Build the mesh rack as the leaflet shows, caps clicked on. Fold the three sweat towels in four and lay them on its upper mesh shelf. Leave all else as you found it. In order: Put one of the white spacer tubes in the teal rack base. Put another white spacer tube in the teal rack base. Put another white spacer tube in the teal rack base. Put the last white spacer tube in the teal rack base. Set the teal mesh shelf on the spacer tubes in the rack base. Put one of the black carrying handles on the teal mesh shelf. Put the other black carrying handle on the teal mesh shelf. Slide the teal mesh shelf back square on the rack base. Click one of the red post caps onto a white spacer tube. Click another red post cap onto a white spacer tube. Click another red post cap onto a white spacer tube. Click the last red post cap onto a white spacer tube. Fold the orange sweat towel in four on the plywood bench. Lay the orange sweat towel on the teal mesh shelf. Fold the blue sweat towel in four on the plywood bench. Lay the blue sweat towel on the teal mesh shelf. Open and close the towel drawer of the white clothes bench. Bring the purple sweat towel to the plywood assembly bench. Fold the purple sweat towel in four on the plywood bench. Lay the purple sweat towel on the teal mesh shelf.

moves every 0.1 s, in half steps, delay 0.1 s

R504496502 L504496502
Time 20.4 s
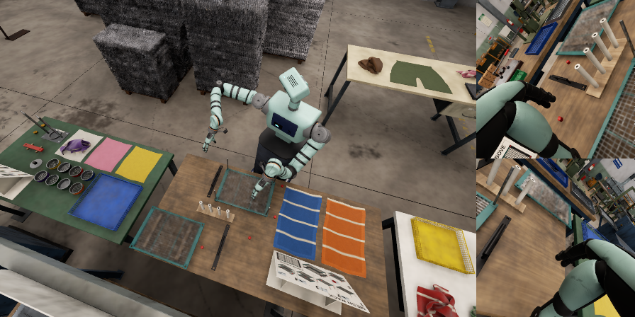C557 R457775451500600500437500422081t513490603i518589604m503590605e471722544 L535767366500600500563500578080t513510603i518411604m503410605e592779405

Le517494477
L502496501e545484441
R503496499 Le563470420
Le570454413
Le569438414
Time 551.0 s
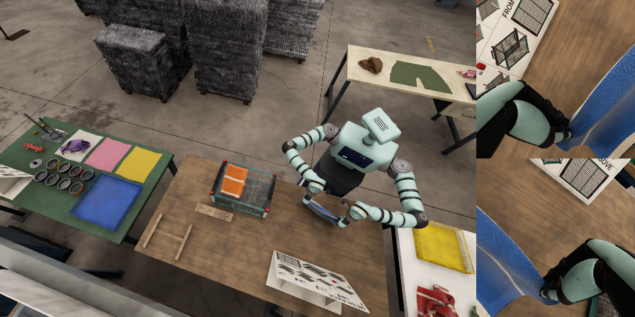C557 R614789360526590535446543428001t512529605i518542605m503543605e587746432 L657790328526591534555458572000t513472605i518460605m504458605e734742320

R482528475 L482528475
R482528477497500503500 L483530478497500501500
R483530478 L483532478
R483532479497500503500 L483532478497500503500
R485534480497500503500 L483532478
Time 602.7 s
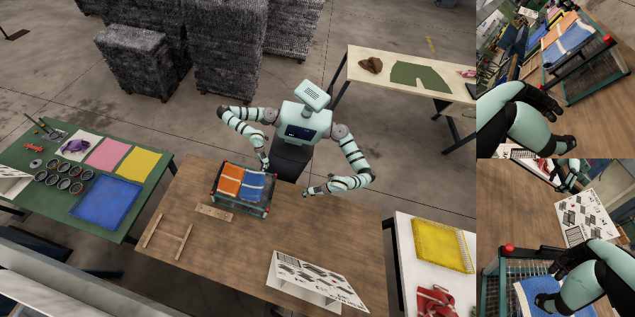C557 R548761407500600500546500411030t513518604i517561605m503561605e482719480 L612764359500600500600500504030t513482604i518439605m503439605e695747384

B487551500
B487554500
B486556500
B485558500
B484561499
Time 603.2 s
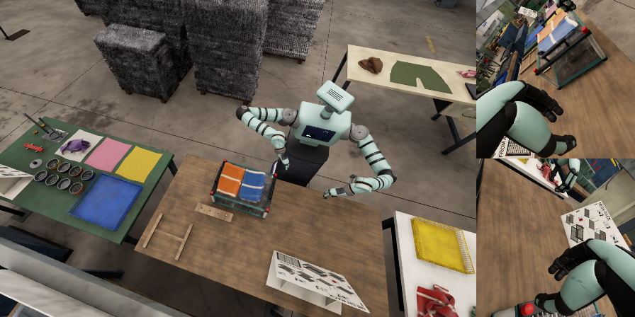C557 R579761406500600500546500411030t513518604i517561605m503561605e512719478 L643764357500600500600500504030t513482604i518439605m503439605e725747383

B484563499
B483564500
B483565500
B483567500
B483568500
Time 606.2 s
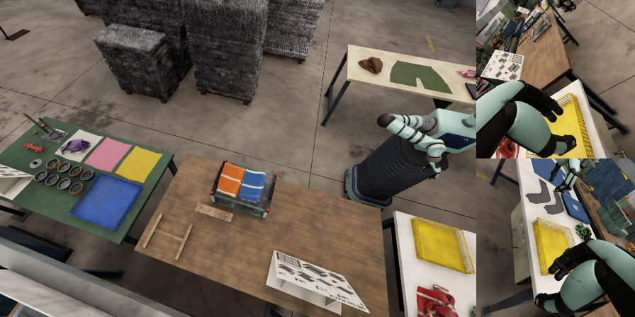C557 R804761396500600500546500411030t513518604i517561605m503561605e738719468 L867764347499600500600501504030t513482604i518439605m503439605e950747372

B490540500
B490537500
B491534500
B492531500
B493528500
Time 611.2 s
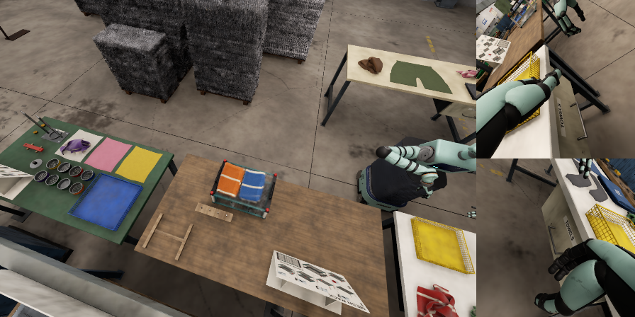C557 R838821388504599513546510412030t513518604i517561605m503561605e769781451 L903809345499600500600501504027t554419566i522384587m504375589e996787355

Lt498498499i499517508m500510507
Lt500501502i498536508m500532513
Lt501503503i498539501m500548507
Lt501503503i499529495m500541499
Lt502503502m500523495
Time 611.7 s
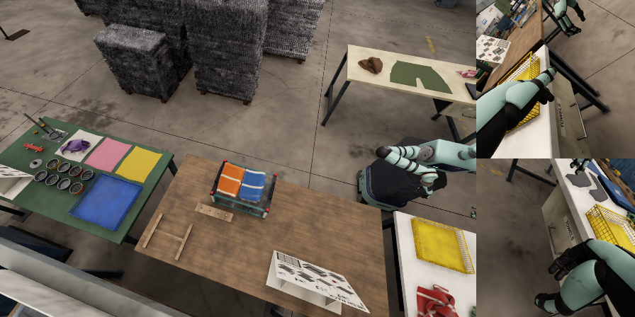C557 R838821388504599513546510412030t513518604i517561605m503561605e769781451 L903809345499600500600501504000t552417565i520423593m504413599e996787355

Li500506496m500509496
Lm500504497
hold
Le501482503
Le508458508
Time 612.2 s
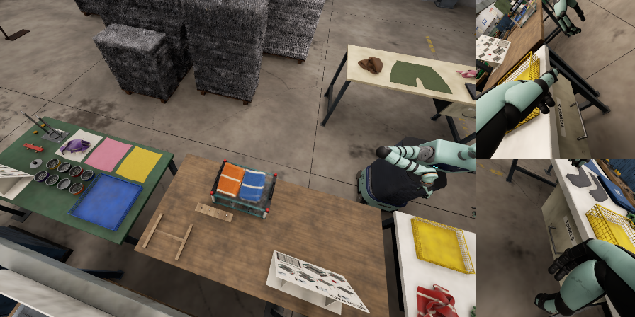C557 R838821388504599513546510412030t513518604i517561605m503561605e769781451 L903809345499600500600501504000t554420567i520432588m504429593e996787355

Le510450511
Le508450512
Le502450512
Le500452511
Re501506494 L501498503e498456510
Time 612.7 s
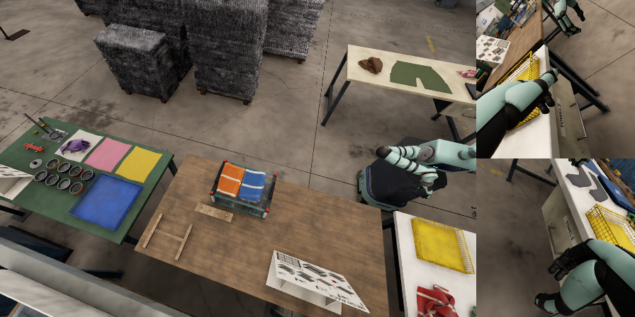C557 R838821388504599513546510412030t513518604i517561605m503561605e769781451 L903809345499600500600501504000t554420567i520432588m504429593e998773359

L497508501498496504500e499478506
L492520503499494508500
L489536506496490514500
L484548506494486519500
L481556509494484524500
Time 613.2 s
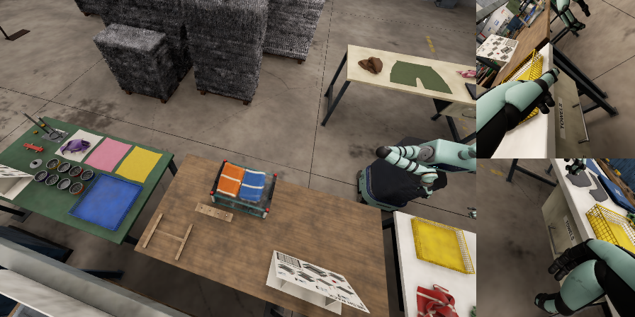C557 R838821388504599513546510412030t513518604i517561605m503561605e769781451 L901815345492600497599509510000t554420567i520432588m504429593e999769361

L478562510494482524500
L478564510494482524500
L476562509492484525500
L476562511492484525500
L476562509492482525500
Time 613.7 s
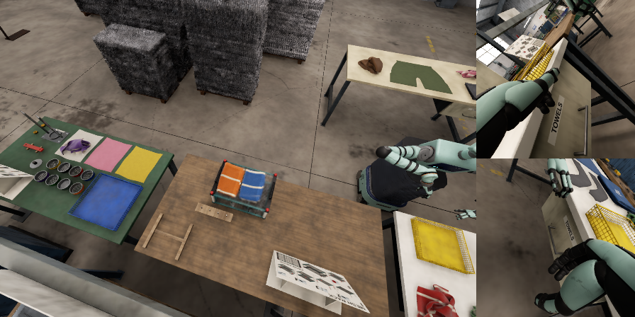C557 R838821388504599513546510412030t513518604i517561605m503561605e769781451 L894833348471595489592531524000t554420567i520432588m504429593e999782359

L477562508492482525500
L477560508492482525500
L480556507490480524500
L481552505488478523500e487624545
L482544501488478519500e481612549
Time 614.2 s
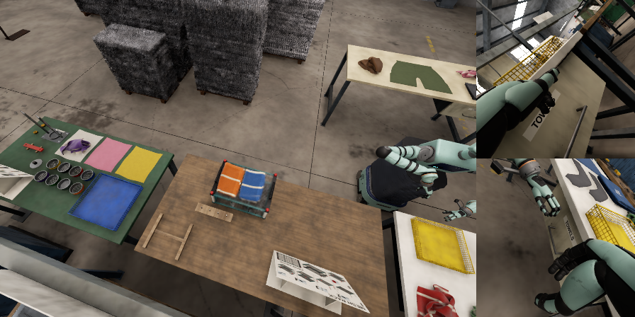C557 R838821388504599513546510412030t513518604i517561605m503561605e769781451 L887850349453585476577553537000t554420567i520432588m504429593e999815363

L485532500487476516500e477600553
L486524496485474515500
L487518494484476513500
L490516493484476511500
L490516493486474512500
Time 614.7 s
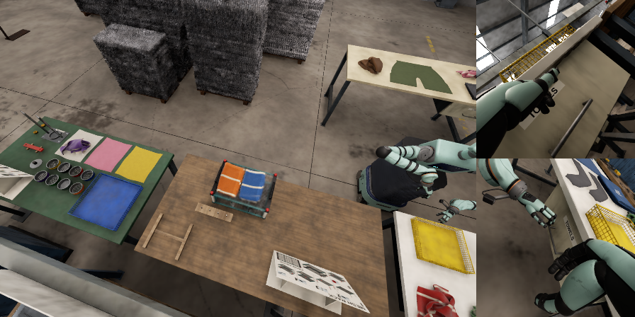C557 R838821388504599513546510412030t513518604i517561605m503561605e769781451 L882858347449573455558568544000t554420567i520432588m504429593e994842378

L489516495486474512500
L489516495484474511500
L490516493484474511500e456542546
L488516493484476511500
L488516493484476511500
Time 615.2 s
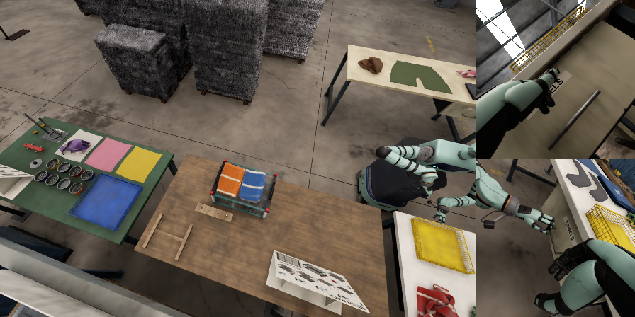C557 R838821388504599513546510412030t513518604i517561605m503561605e769782451 L879863345456561434539579547000t554420567i520432588m504429593e983857394

L489516495486476512500
L489514495486476512500
L488514493486476512500
L490512493487478510500
L493510497490482509500
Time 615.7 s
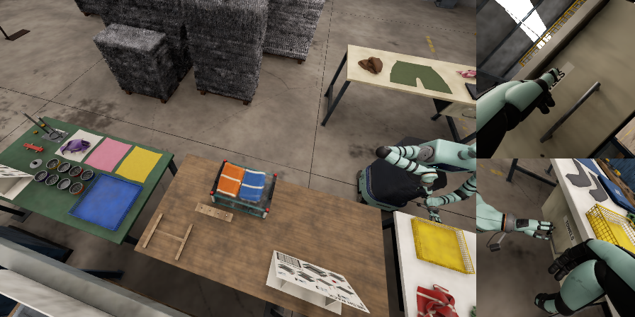C557 R838821388504599513546510412030t513518604i517561605m503561605e769782451 L876868342467547418519588542000t554420567i520432588m504429593e969864404

L494506498493488506500
L496502498495492502500
L500500500
hold
hold
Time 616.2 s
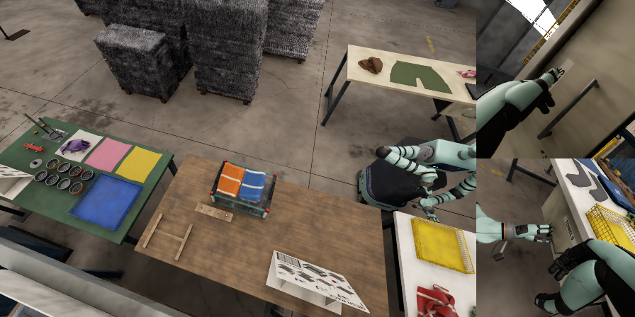C557 R838821388505599513546510412030t513518604i517561605m503561605e769782451 L875869341473541413513591539000t554420567i520432588m504429593e962866407

hold
L501496498
L499496493
L498496490
L499496491
L499496491
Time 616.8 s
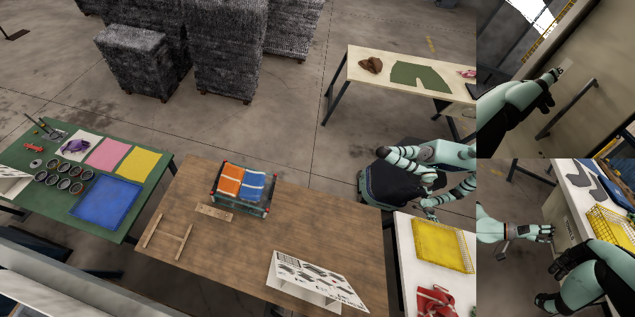C557 R838821388505599513546510412030t513518604i517561605m503561605e769782451 L874869340473541413513591539000t554420567i520432588m504429593e962866406

L498496488
L498496488
L499496491
L499496493
L498496490
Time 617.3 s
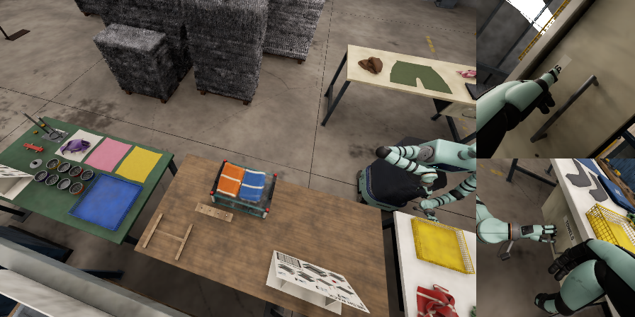C557 R838821388505599513546510412030t513518604i517561605m503561605e769782451 L873869336473541413513591539000t554420567i520432588m504429593e960865404

L498496490
L498496490
L498496490
L499498491
L499502491
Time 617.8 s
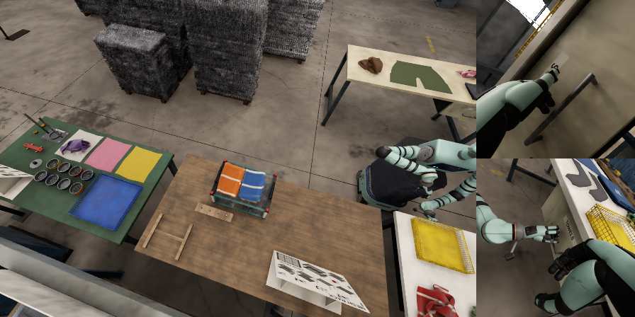C557 R838821388505599513546510412030t513518604i517561605m503561605e769782451 L872869333473541413513591539000t554420567i520432588m504429593e959865402

L499504493
L500504496
L503506499
L502506501
L502508501
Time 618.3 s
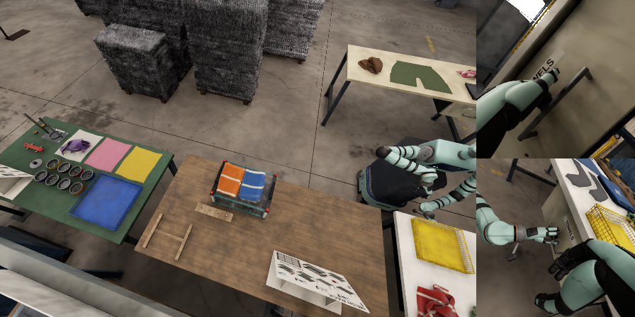C557 R838821388505599513546510412030t513518604i517561605m503561605e769782451 L872871332473541413513591539000t554420567i520432588m504429593e958864401

L502508501
L502508501
L501508503
L501508503
L502506501
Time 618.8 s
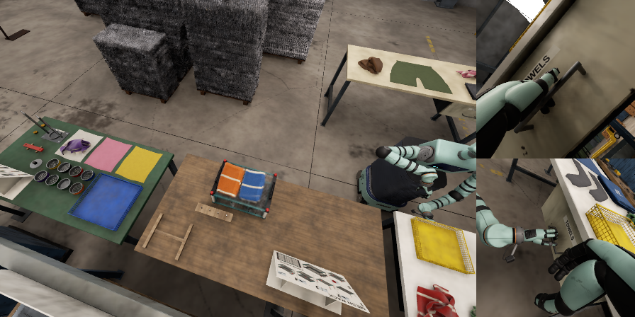C557 R838821388505599513546510412030t513518604i517561605m503561605e769782451 L872874332473541413513591539000t554420567i520432588m504429593e957864402

L502504501
hold
hold
L502498501i500504498m500505498
L503498503i499515491m500517490
Li499520482m500522481
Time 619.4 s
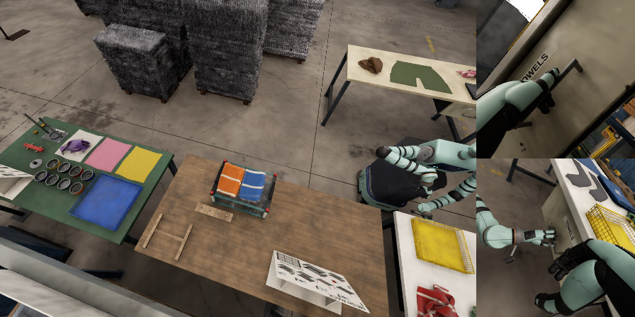C557 R838821388505599513546510412030t513518604i517561605m503561605e769782451 L872875332473541413513591539000t554419567i520433588m504430592e957864402

L504498506i500503499m500511491
L507502514i501503498
L511502520t498499500i501503498m501502498
L508500521t497498500i500505497m500503497
L509500524t496498500i500505497
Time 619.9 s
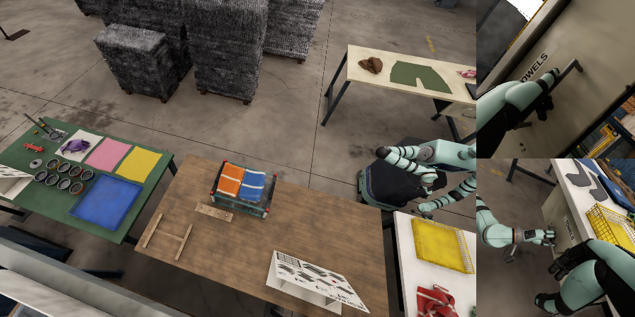C557 R838822388505599513546510412030t513518604i517561605m503561605e769782451 L872875332473543414513590541000t554419567i519440582m504445581e958865402

L509500524i500505497m500504496
L509500524t499500500e507502503
L509500524
L508500523t499500499m500503497
L508500523495500502500t498499499
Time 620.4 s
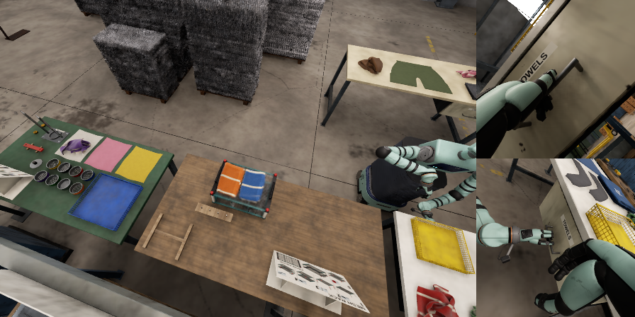C557 R838822388505599513546510412030t513518604i517561605m503561605e769782451 L873875335473543414513590541000t550418567i519441580m504447579e959865404

L508500523t497499499
L509500524t497499499m500503497
L509500524
L508500523t498499500
L508500521
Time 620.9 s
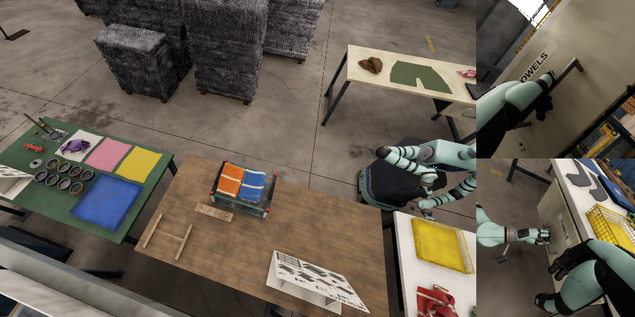C557 R838822388505599513546510412030t513518604i517561605m503561605e769782451 L874875338473543414513590541000t547416565i519441580m504447578e960866406

L507500520
L507500518
L505500518
hold
hold
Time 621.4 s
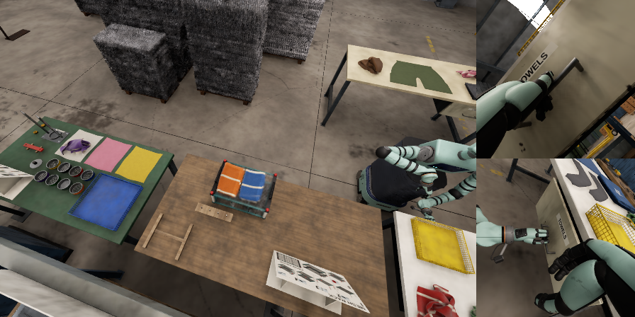C557 R838822388505599513546510412030t513518604i517561605m503561605e769782451 L875875340473543414513590541000t545416566i519441580m504447578e961866407

L506500516
L508500521i500505496m500504496
L509500525t501501500i500506495m500505495
L510500528i500507495m500505494
L509500530i500505496
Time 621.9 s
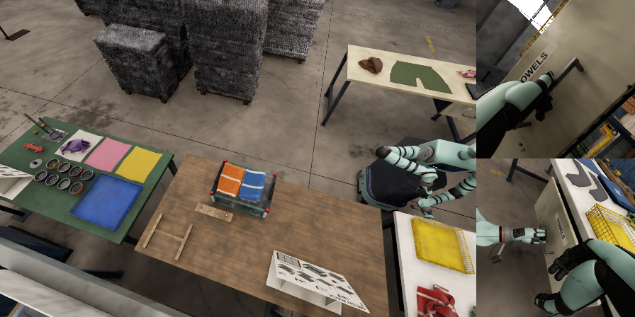C557 R838821388505599513546510412030t513518604i517561605m503561605e769782451 L875875342473543414513590541000t546416566i519443578m505448576e962866408

L508500527t499500500i500505496m499503495
L506502522i499504496m499503495
L505502518
L506502516i500504496m500503495
hold
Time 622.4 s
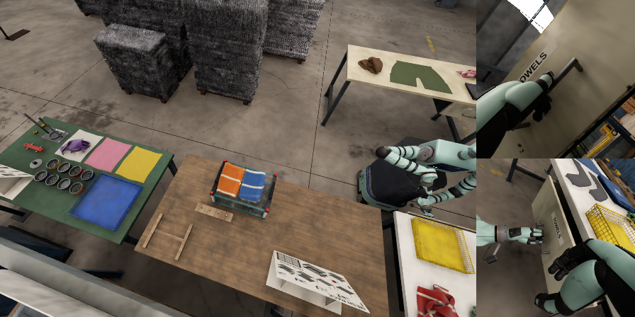C557 R838822388505599513546510412030t513518604i517561605m503561605e769782451 L876875345473543414513590541000t545416565i519444575m504450572e963866410

Lm500502496
L506500511i500503497m500502496
hold
hold
B498500500
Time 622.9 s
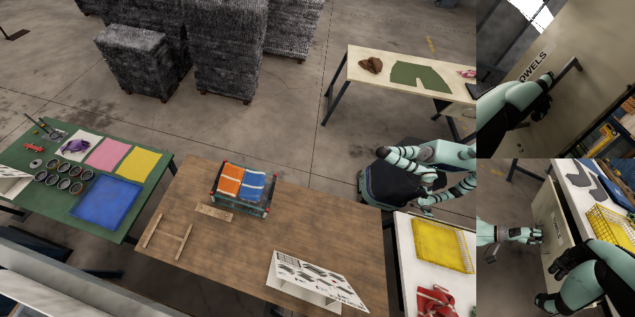C557 R838822388505599513546510412030t513518604i517561605m503561605e769782451 L876875345473543414513590541000t545416565i520444573m504450569e963866410

R503496503 Li500502498 B497500500
B496500500
Lm500501498 B495500500
B494500500
B494500500
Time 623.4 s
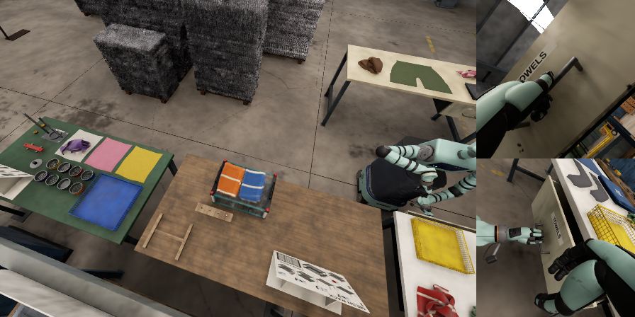C557 R839821390505599513546510412030t513518604i517561605m503561605e770781453 L877875347473543414513590541000t545416565i520444573m504450569e964866412

B493500500
B491500499
B490500499
Lt501500500 B490500500
B489500500
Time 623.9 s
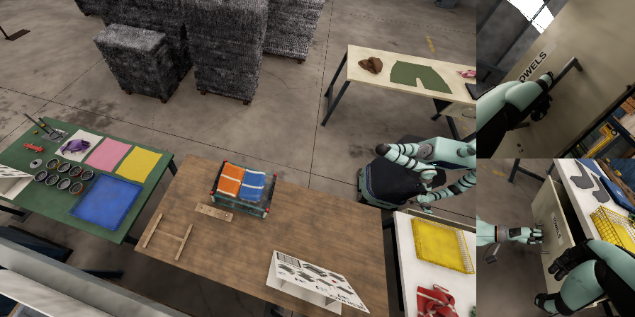C557 R840821395505599513546510412030t513518604i517561605m503561605e771781457 L878875352473543414513590541000t545416565i520444573m504450569e965866416

B488500500
B487500499
B486500499
B486500500
B486500500
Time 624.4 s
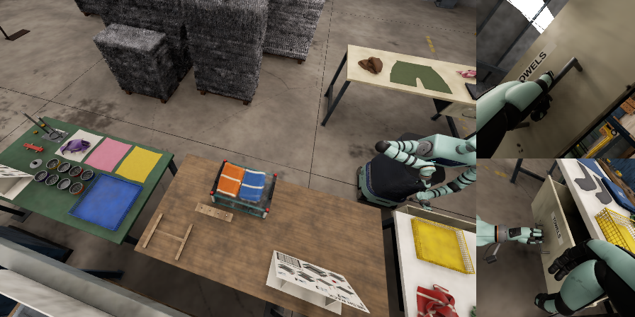C557 R842821402505599513546510412030t513518604i517561605m503561605e773781464 L880875358473543414513590541000t546416565i520444573m504450569e967866422

B485500499
B484500499
B484500500
B484500500
B484500499
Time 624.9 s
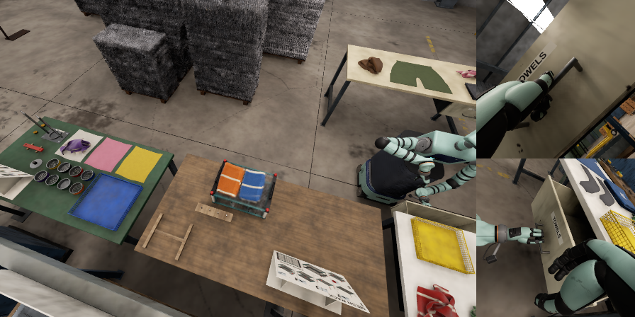C557 R845821410505599513545510411030t513518604i517561605m503561605e776781472 L883875366472543414513590541000t546416565i520444573m504450569e970866430

B483500499
B483500500
B483500500
B483500499
B484500499
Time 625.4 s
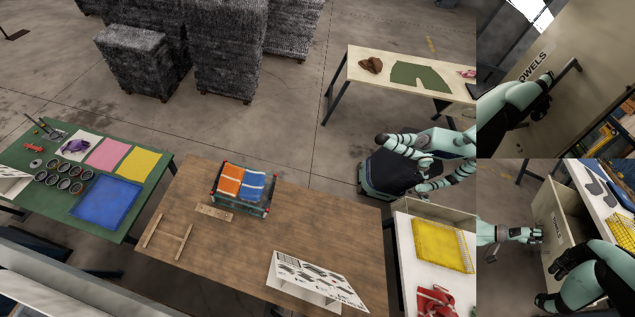C557 R848821419505599513545510411030t513518604i517561605m503561605e779781481 L885875375472543414513590541000t546416565i520444573m504450569e972866439

B484500500
B484500500
B484500499
B484500499
B485500500
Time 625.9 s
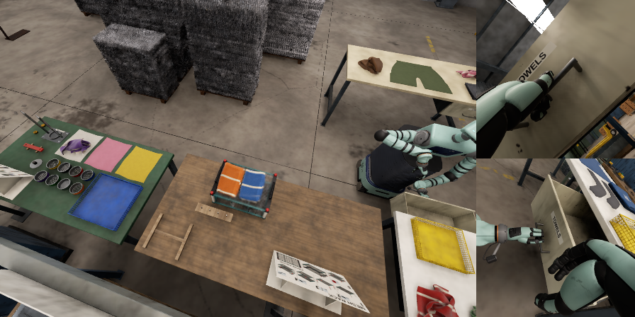C557 R850821428505599513545510411030t513518604i517561605m503561605e781781490 L888875384472543414513590541000t546416565i520444573m504450568e975866448

B485500500
B486500499
B487500499
B487500500
B488500500
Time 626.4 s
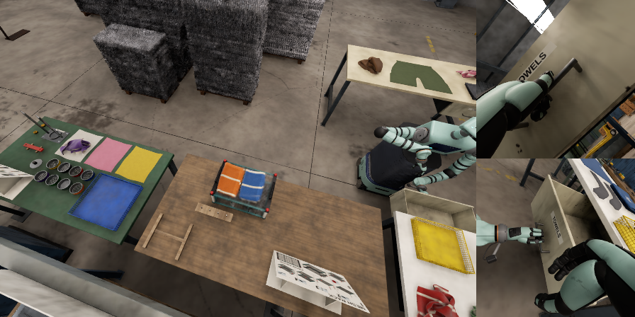C557 R853821435505599513545510411030t513518604i517561605m503561605e784781498 L890875392472543414513590541000t546416565i520444573m504450568e978866455

B489500499
B489500499
B490500500
B491500500
B492500500
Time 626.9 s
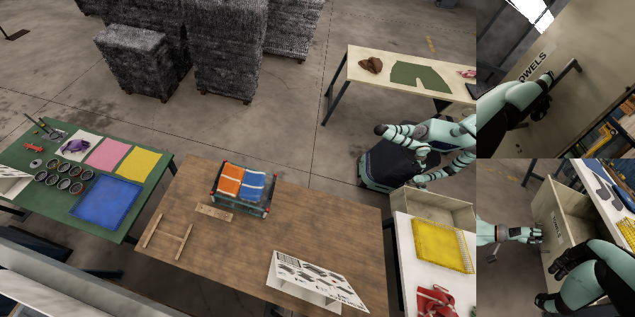C557 R854821441505599513545510411030t513518604i517561605m503561605e786781504 L892875397472543414513590541000t546416565i520444573m504450568e979866461

B493500500
B494500500
B495500500
B496500500
hold
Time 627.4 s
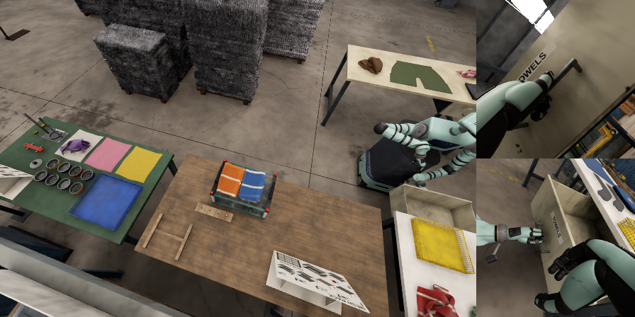C557 R855821445505599513545510411030t513518604i517561605m503561605e787781508 L893875401472543414513590541000t546416565i520444573m504450568e981866465

B499500499
hold
hold
R497494492 L501496503500500500500
R492494477499500502500
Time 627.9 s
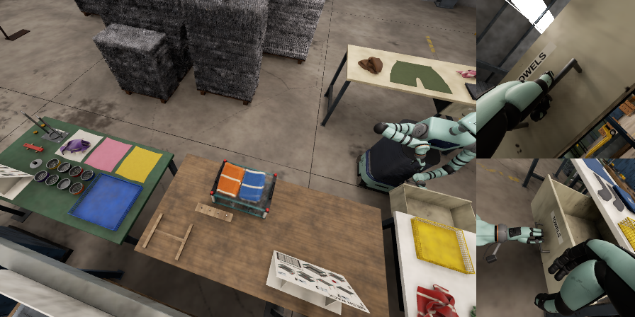C557 R855821445505599513545510411030t513518604i517561605m503561605e787781509 L893875401471544415513590542000t546416565i519444573m504450568e981866465

R487492460501502503500 Lm500501498
R484490445501502503500 Li500501498
R483488438500502504500
R482488436499502506500
R480488435
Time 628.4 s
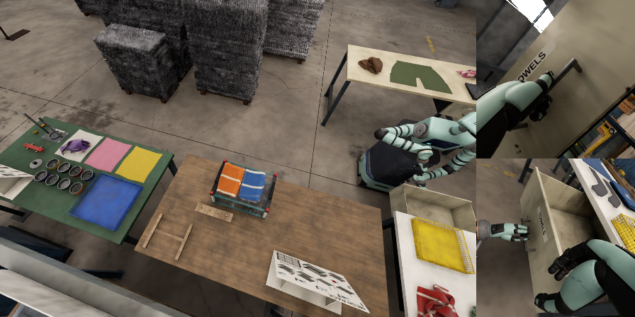C557 R851819431502599514543512411030t513518604i517561605m503561605e788787498 L893875401471544415513590542000t546416565i520445571m504451566e981866465

R480488435498502504500
R480488435500502504500
R480488435499502506500
R480488435
R480488435498502504500
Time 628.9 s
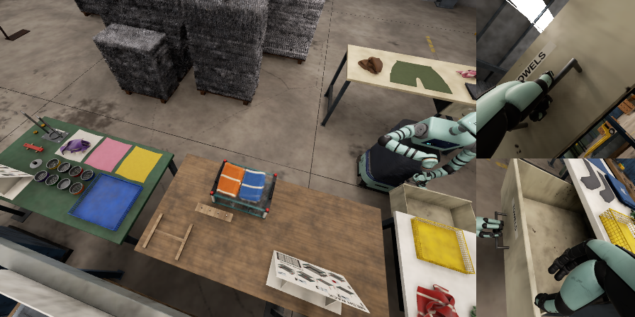C557 R844817412499599515542514410030t513518604i517561605m503561605e792790484 L893875401471544415513590542000t546416565i520445571m504451566e981866465

R481488433500502504500 Lt501501500
R481486433499502506500
R480486435498502506500
R481488437498502504500 Lt502500501
R484490445498502504500
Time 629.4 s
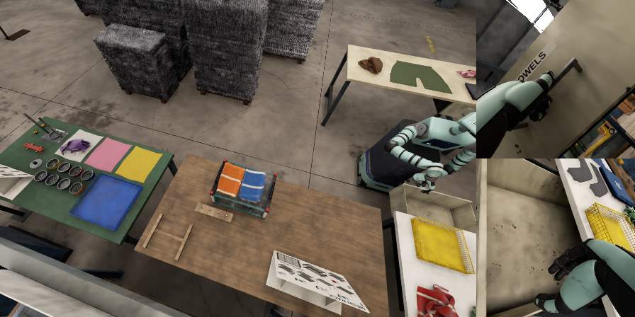C557 R838814393496599516540517410030t513518604i517561605m503561605e799790470 L893875401471544415513590542000t546416565i520445571m504451566e981866465

R487490455498502504500
R491492470498502504500 Lt501501500
R495494482
hold
hold
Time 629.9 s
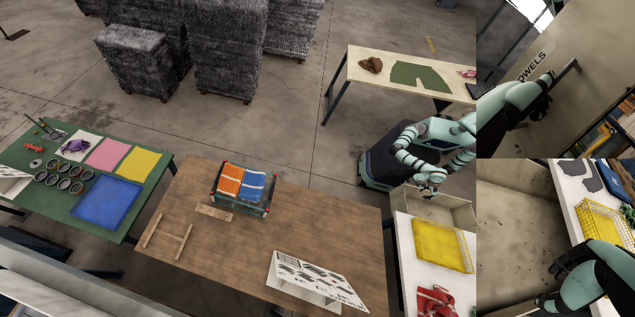C557 R835813384494598516538518409030t513518604i517561605m503561605e805790462 L893875401471544415513590542000t547416565i520445571m504451566e981866465

hold
hold
R499496517497504501500
R496498535496510500500
R492502555494516498500 Lt503501501
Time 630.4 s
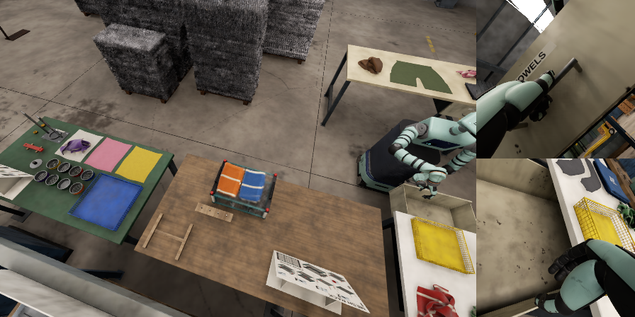C557 R835813386493599515536516408030t513518604i517561605m503561605e803790464 L893875401471544415513590542000t547417565i520445571m504451566e981866465

R489504571494522498500
R486504583494524499500e456502577 Lt504502501
R486504588492524499500 Lt505503501
R485506590492526499500
R485506590492526499500
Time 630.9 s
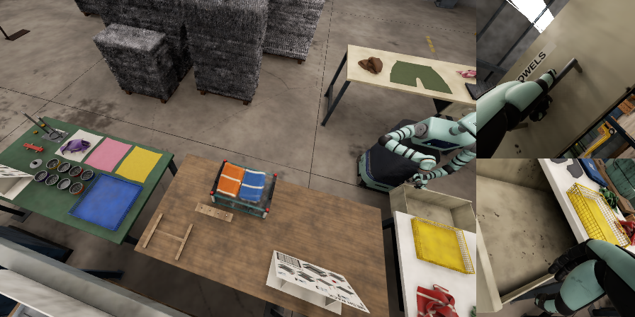C557 R831815406497600508516508402030t513518604i517561605m503561605e792789484 L893875401471544415513590542000t550418566i520445571m504451566e981867465

R487506590493526497500
R487506586494526498500
R487504575496522498500
R491502561496518498500
R494500543496512498500
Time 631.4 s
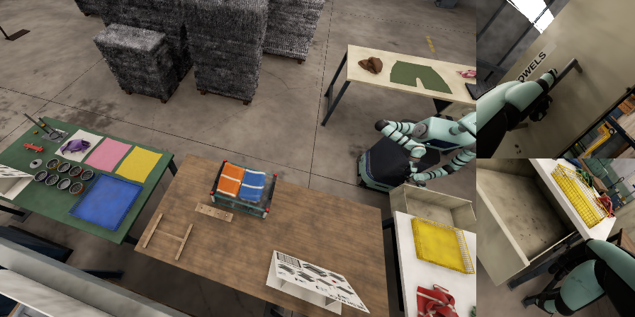C557 R828818428500600501493501400030t513518604i517561605m503561605e788777511 L893875401471544415513590542000t551418566i520446571m504451566e981867465

R497500527498508499500
R499498513
hold
hold
hold
